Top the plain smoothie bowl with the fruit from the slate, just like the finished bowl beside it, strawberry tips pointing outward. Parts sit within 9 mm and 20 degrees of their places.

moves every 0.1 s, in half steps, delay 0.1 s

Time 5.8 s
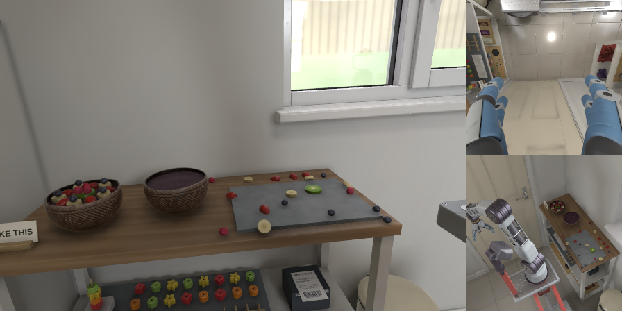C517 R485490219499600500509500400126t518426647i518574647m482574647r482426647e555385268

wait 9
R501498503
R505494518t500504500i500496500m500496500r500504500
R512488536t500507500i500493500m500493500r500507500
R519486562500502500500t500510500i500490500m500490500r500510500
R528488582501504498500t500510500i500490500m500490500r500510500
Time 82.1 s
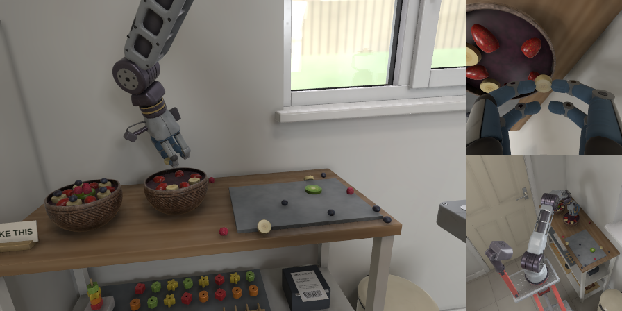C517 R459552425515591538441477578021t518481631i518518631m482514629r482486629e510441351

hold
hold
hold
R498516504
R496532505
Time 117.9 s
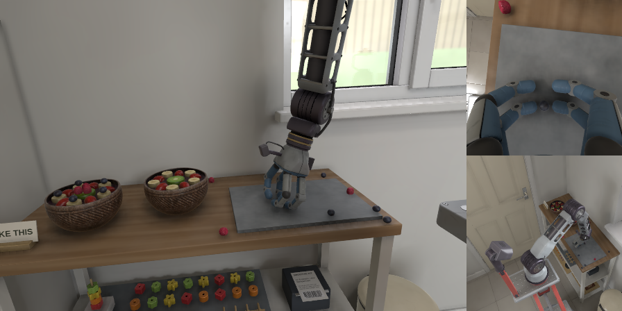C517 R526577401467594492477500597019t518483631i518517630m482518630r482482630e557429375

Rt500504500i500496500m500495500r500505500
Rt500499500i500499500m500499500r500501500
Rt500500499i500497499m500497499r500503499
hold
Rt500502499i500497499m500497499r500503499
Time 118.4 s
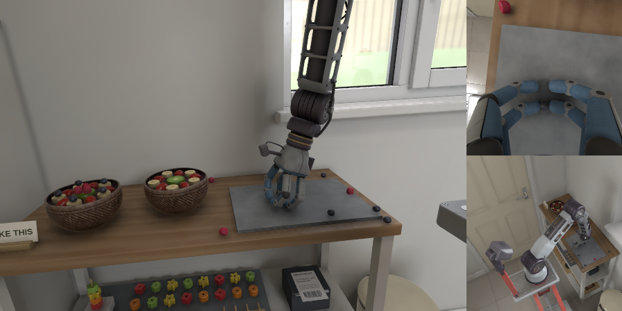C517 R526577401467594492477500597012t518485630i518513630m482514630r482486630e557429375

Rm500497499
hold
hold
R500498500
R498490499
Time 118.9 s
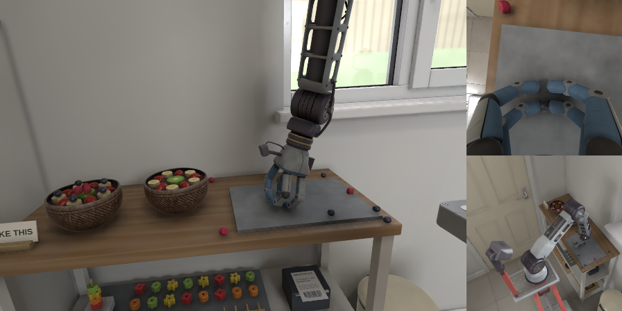C517 R526577401467594492477500597009t518486629i518512629m482514630r482486630e557428375

R496478500
R488462501
R474444503
R456434504
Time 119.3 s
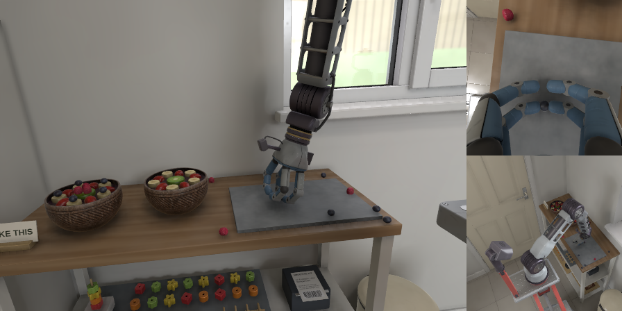C517 R524571401467594492478500597009t518486629i518512629m482514630r482486630e557423371

R439434507
R425442509
R414452508
R409462510
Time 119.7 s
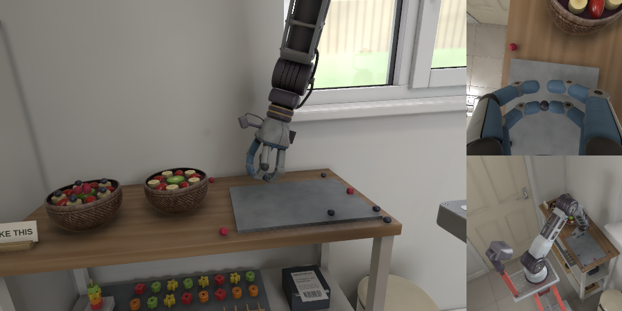C517 R510557403467594492478500597009t518486629i518512629m482514630r482486630e550416363

R406470511500500500500
R404480510
R403486509500500500500
R406492511
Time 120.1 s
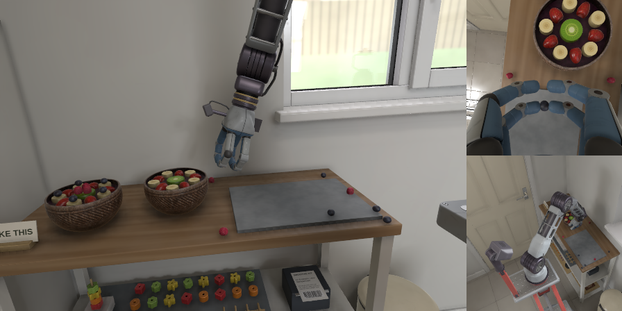C517 R493552404467594492478500597009t518486629i518512629m482514630r482486630e543417360

R413496510
R427500510
R448502507
R470502503
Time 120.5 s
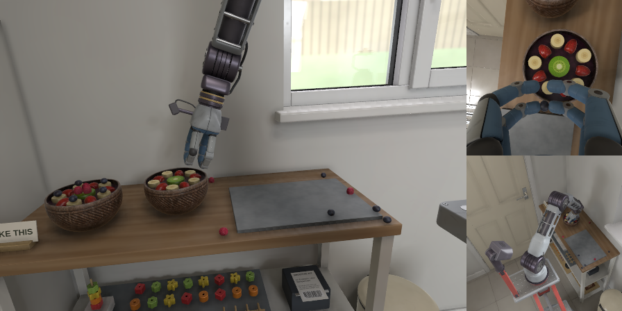C517 R474551407467594492478500597009t518486629i518512629m482514630r482486630e534423359

R488500501
hold
hold
hold
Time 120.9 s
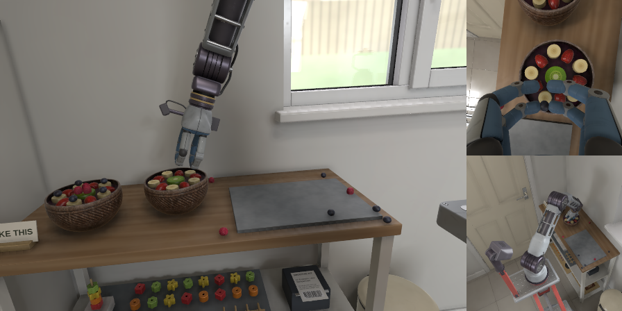C517 R470551407467594492478500597009t518486629i518512629m482514630r482486630e532425359

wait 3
R497516501
R497530501
R497534501
R500526500
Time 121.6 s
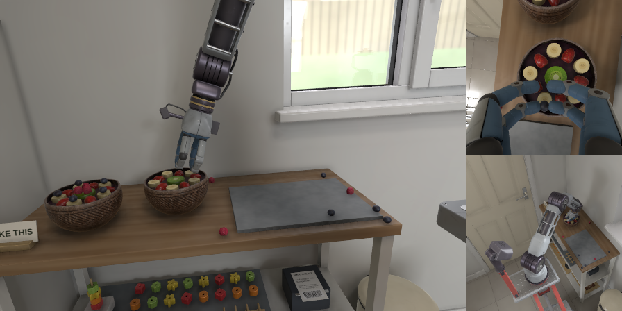C517 R470555407467594492478500597009t518486629i518512629m482514630r482486630e530428360

R498518499
R498512499
Rt500499500i500502500m500500499r500501499
R500502500t500496501i500505501m500503500r500497500
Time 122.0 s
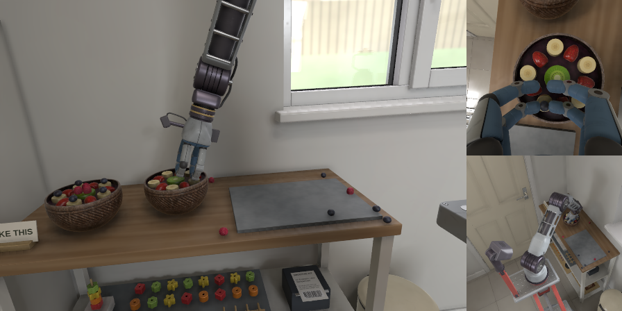C517 R470559407467594492478500597009t518486629i518512629m482514630r482486630e530430361

Rt500494501i500507501m500505500r500495500
Ri500506501m500505501r500494501
Ri500504501
Rr500498500
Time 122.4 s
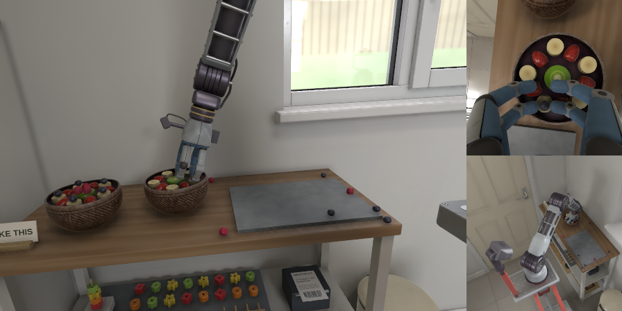C517 R470559407467594492478500597020t518481630i518517630m482518630r482482630e530430361

hold
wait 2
R504482500
R512466497i500501500m500501500
R544464487500496500500
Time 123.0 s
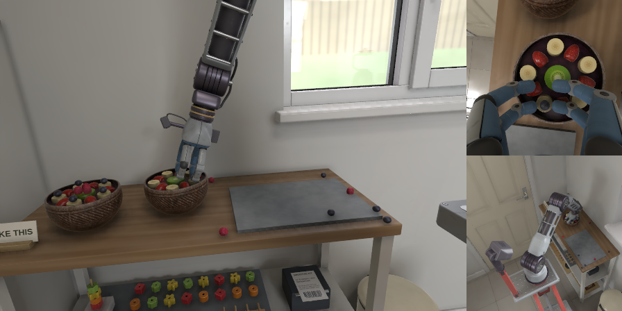C517 R470556407467594492478500597023t518480630i518519631m482519631r482480630e531427360

R576474479500492500500
R599486474500490500500
R602500471500486500500
R605510470498484499500
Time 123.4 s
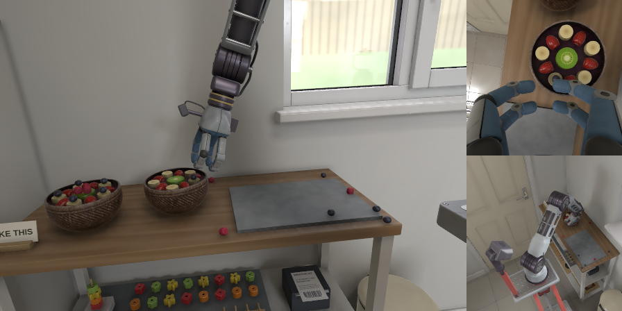C517 R484552403467594491473500596024t518480630i518520631m482520631r482480630e538419359

R607514471498482499500
R605518470500480500500
R605522470500480500500
R602526471498480499500
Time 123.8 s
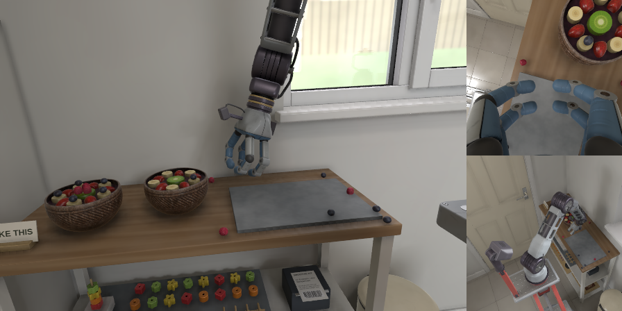C517 R507554397468594487461500592024t518480630i518520631m482520631r482480630e549415360

R602528471498480499500
R602530471501482498500
R601530473501484498500
R596532475500486500500
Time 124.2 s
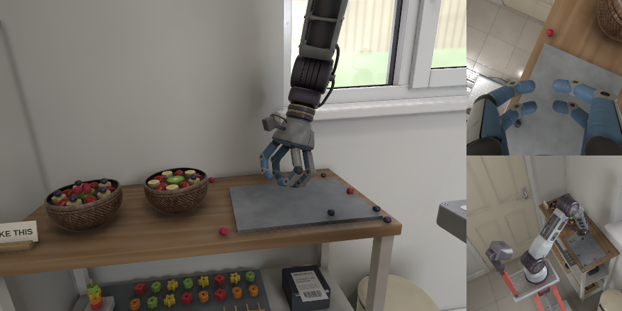C517 R532561389471594482447500585024t518480630i518520631m482520631r482480630e563415366

R589532476500488500500
R569526480
R549518485499496497500
R525510494
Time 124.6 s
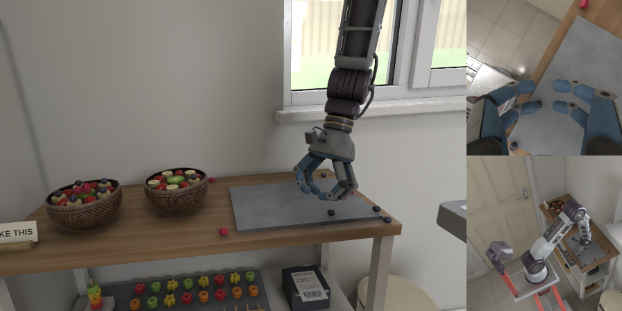C517 R549567385472594480441500581024t518480630i518520631m482520631r482480630e572417370

hold
hold
hold
R500518500
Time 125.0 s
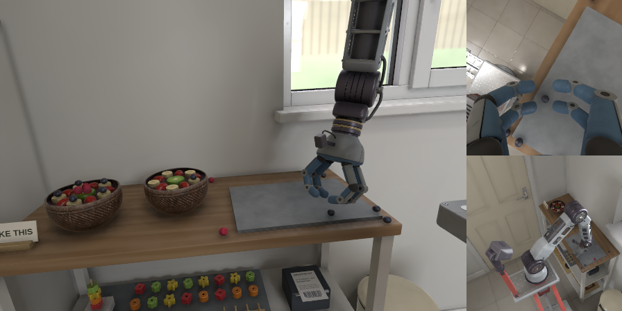C517 R551568384473594479440500580024t518480630i518520631m482520631r482480630e572418371

R497534501
R497538501502500501500
R497532501
R500522500
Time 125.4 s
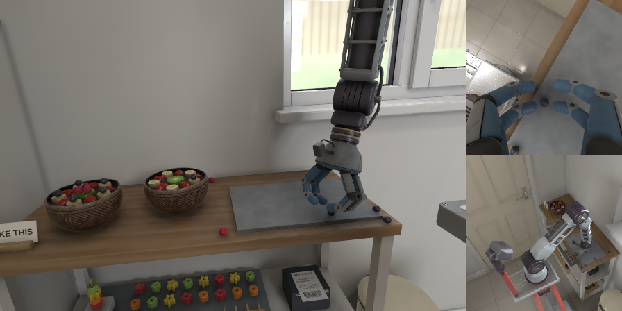C517 R551574384473594480440500580024t518480630i518520631m482520631r482480630e572424375

R500514500
hold
R500502500
hold
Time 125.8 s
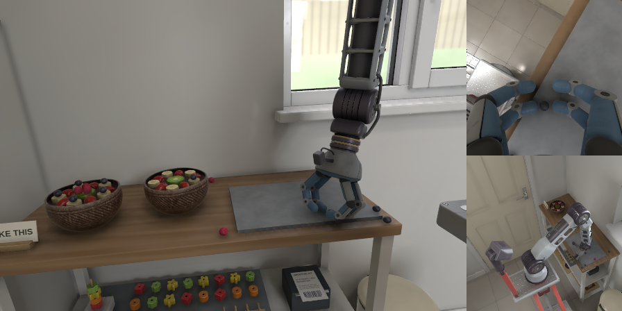C517 R551577384473594480440500580024t518480630i518520631m482520631r482480630e571425376

hold
Rt500504500i500496500m500496500r500503500
Rt500505500i500495500m500495500r500505500
Ri500495500m500495500
Rt500503500i500496500m500495500r500504500
Rt500499500i500498499m500498499
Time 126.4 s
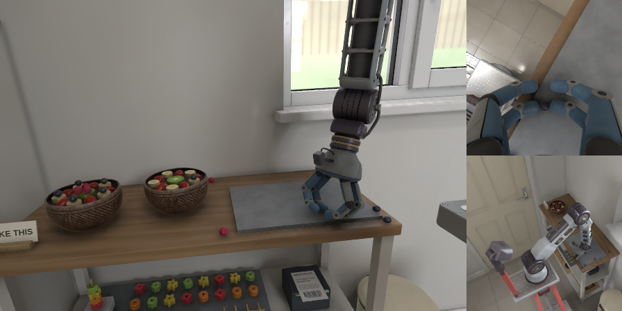C517 R551577384473594480440500580014t518485630i518515631m482516631r482485630e571425376

Rt500500499i500497498m500497498r500502499
Rt500501499i500497498m500496498r500503498
Ri500497499
Rm500497499r500503499
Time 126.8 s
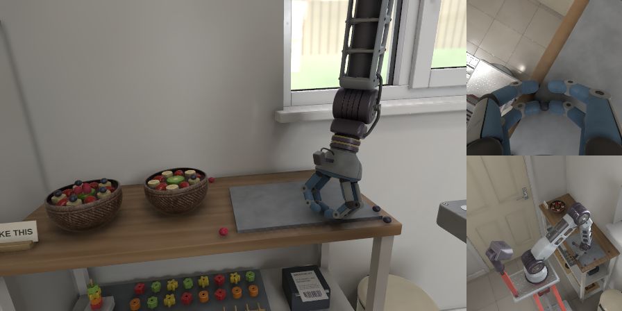C517 R551577384473594480440500580012t518485630i518513629m482514630r482485630e571425376

hold
hold
R500498500
R497490501
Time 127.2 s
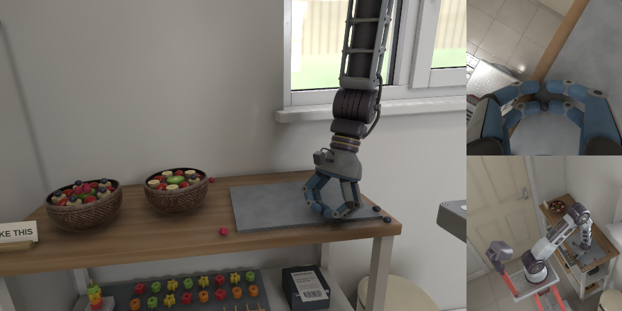C517 R551577384473594480440500580009t518486630i518511629m482513630r482486630e571425376

R495476502
R481460508
R459444516
R437438526
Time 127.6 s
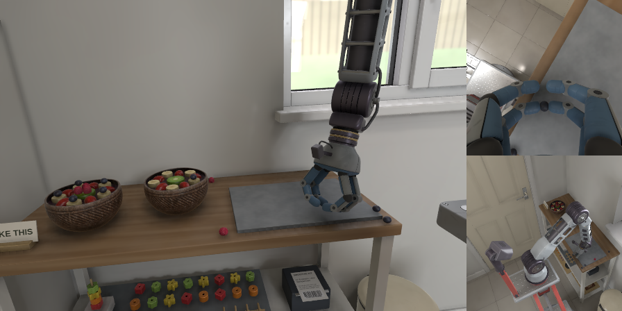C517 R548570386473594480440500580009t518486630i518511629m482513630r482486630e569419371

R423442532
R411450538
R406458540
R405468541
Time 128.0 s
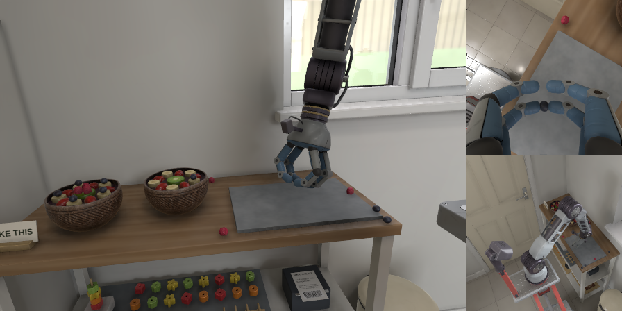C517 R530558393473594480440500580009t518486630i518511629m482513630r482486630e559414364

R403474541
R403478542
R401482542500498500500
R401488542
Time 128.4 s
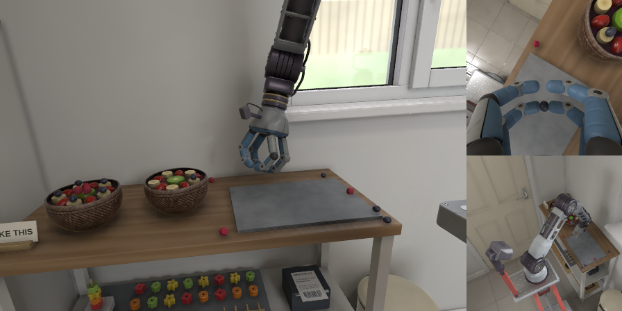C517 R512553400473594480440500580009t518486630i518511629m482513630r482486630e552416363

R400490543
R400492543
R401496542
R403498541
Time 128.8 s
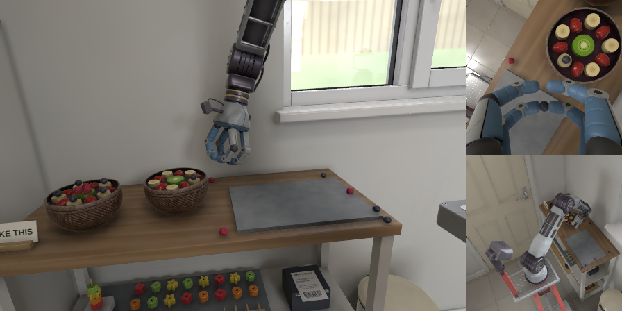C517 R488551411473594479439500580009t518486630i518511629m482513630r482486630e538427365

R408500541
R420502533
R442502525
R464500516
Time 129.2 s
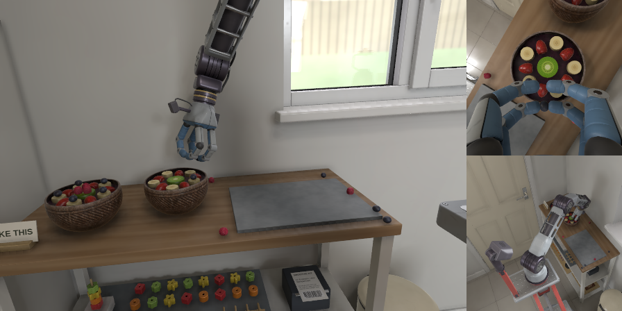C517 R469551418473594479439500580009t518486630i518511629m482513630r482486630e530438367

R486502507
hold
R500500500
hold
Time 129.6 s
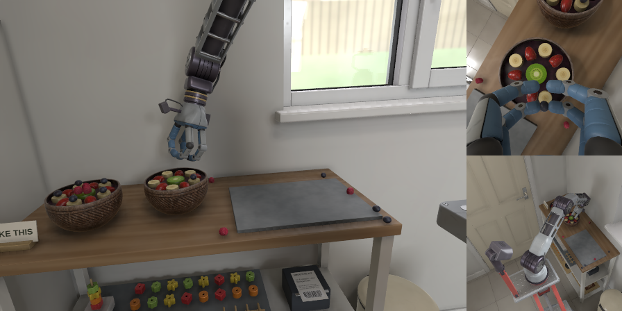C517 R466551420473594480440500580009t518486630i518511629m482513630r482486630e529440368

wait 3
R498514499
R496530498
R496534498498502499500
R498526499
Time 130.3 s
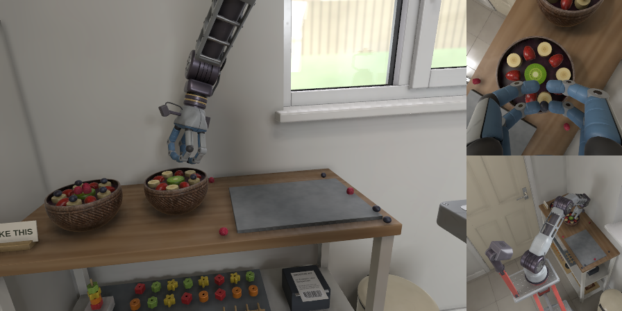C517 R466555420473594480440500580009t518486630i518511629m482513630r482486630e528443369

R498518499
R500512500
R500506500t500498501i500502501m500500499r500500499
Rt500496501i500506501m500503500r500497500
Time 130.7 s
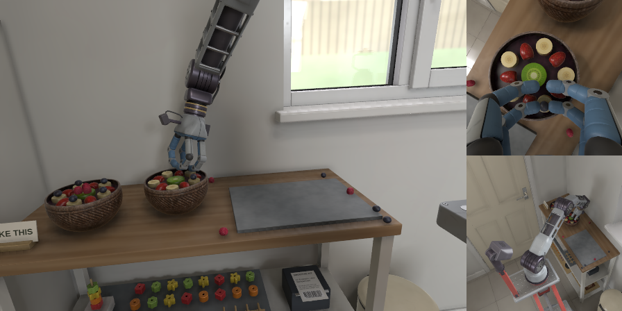C517 R466559419473594479440500580009t518486630i518511629m482513630r482486630e528445369

Rt500495501i500508502m500506501r500495501
Ri500507501r500495501
hold
Rt500499500
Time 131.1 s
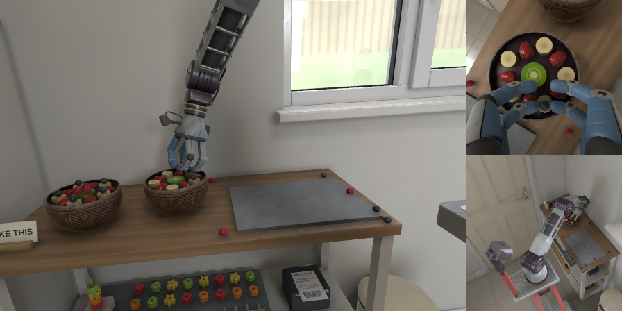C517 R466559419473594479440500580020t518482631i518517630m482518631r482482631e528445369

hold
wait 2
R503484499
R512468497t500499500i500501500
R541464488
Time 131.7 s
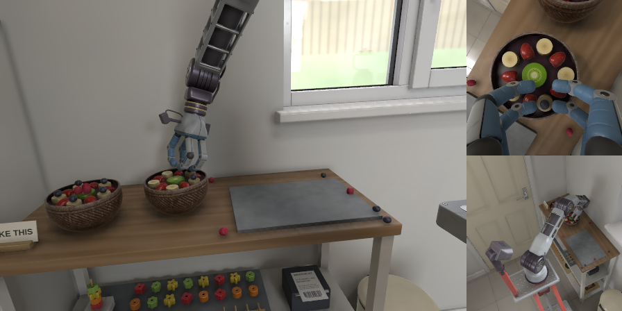C517 R467555419473594480440500580023t518481631i518520631m482519631r482480631e529442369

R572474479
R592484473
R600494470
R603500469
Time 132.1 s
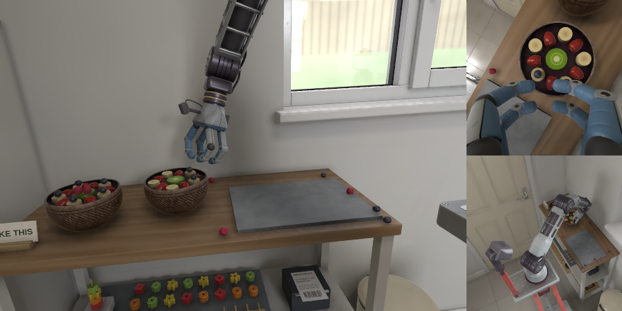C517 R482552415472594480440500580024t518480630i518520631m482519631r482480631e536432367

R603504469
R601508468
R601510468
R603512469
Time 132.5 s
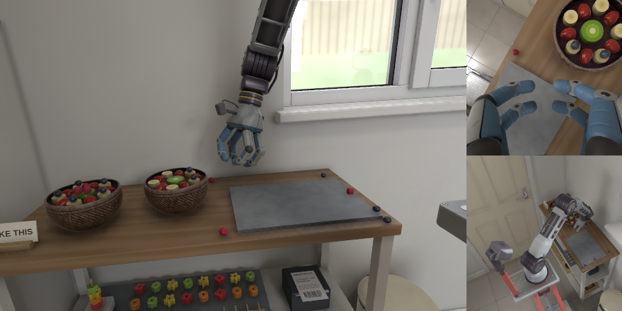C517 R504553408472594480440500580024t518480631i518520631m482519631r482480631e547422366

R602514471
R600516470500500500500
R601518468
R600518470
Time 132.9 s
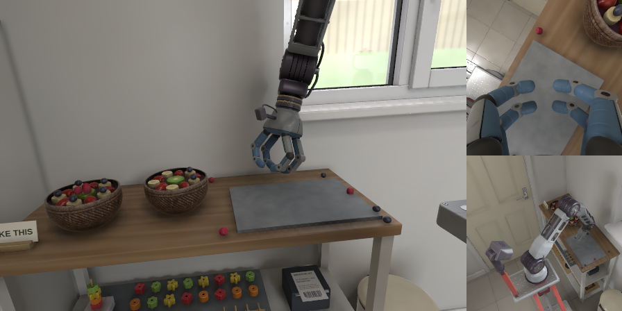C517 R529556401472594480441500580024t518480631i518520631m482519631r482480631e561416367

R600520470
R600522470
R600522470
R600522470
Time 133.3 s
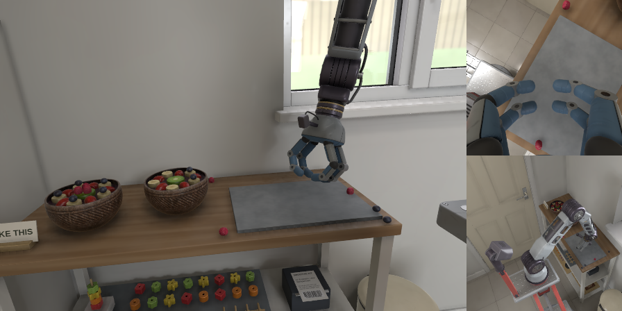C517 R551561394472594480440500580024t518480631i518520631m482519631r482480631e574415369

R600524472
R595524472
R588524473
R569520480
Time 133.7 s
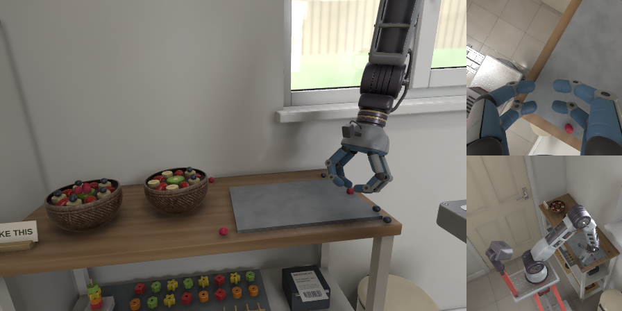C517 R569565389472594480440500580024t518480631i518520631m482519631r482480631e584416370

R549514485
R524508491
hold
hold
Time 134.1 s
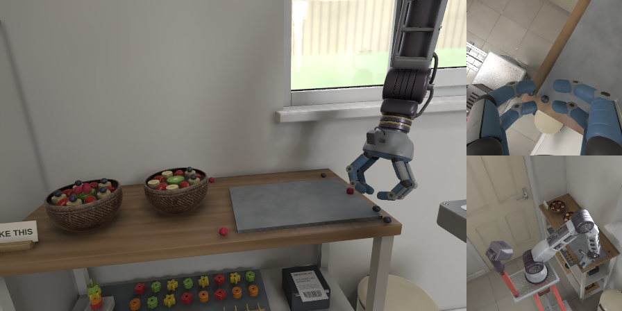C517 R578568386473594480440500580024t518480631i518520631m482519631r482480631e593418372

hold
R499516502
R499532502
R499538502
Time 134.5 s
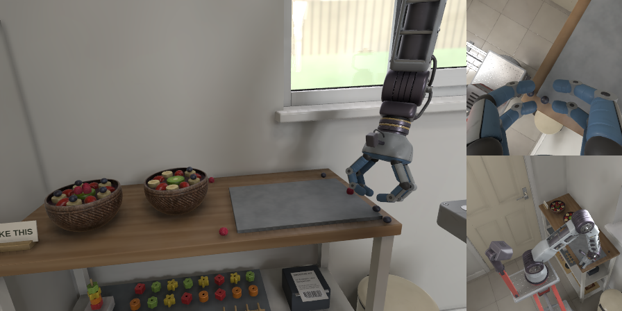C517 R578571386473594479440500580024t518480631i518520631m482519631r482480631e593421374

R500532500
R499522502
R498514499
hold
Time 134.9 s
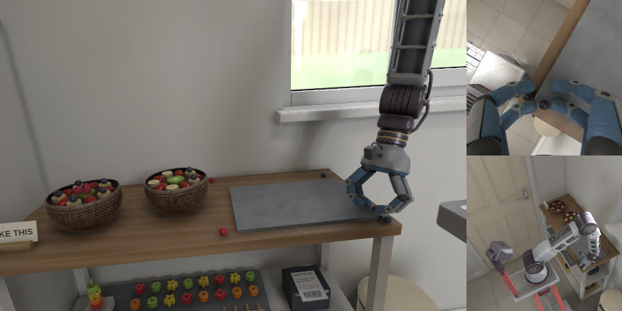C517 R578576386473594479440500580024t518480631i518520631m482519631r482480631e593425376

R500502500
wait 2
Rt500502500i500498500m500498500r500502500
Rt500505500i500495500m500495500r500505500
Rt500505500r500505500
Rt500504500i500495500m500495500r500505500
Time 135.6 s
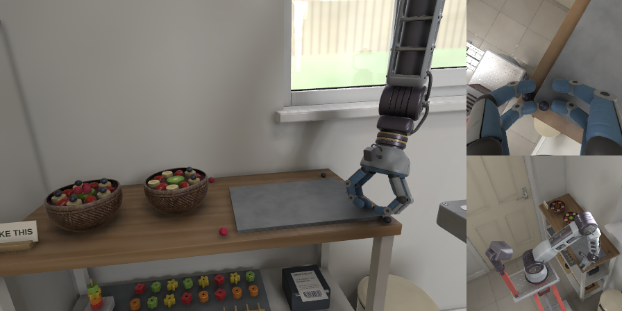C517 R577577386473594479440500580019t518483630i518518631m482517631r482483631e593425377

Rt500501500i500499500m500499500r500501500
Rt500500499i500497498m500497498r500503498
Rm500497498r500503498
Rt500501499i500497499m500496498r500504498
